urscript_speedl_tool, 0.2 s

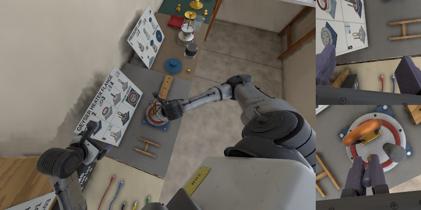R 12 685 228, -32 90 28, 64 0 76, 12. L -247 540 47, 17 90 41, 80 12 -59, 94. Base. Head -44 69. Camera 1684, 0 93 36, 100 0 0

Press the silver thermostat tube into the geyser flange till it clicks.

speedl(in_tool([0.004, -0.022, 0.013, 0.00, 0.00, -0.02]), a=5) # right
rq_move(255) # right
speedl(in_tool([0.000, 0.000, 0.000, 0.00, 0.00, 0.00]), a=5) # left
rq_move(0) # left
set_base([0.000, 0.000, 0.00])
set_head([0.00, 0.00])
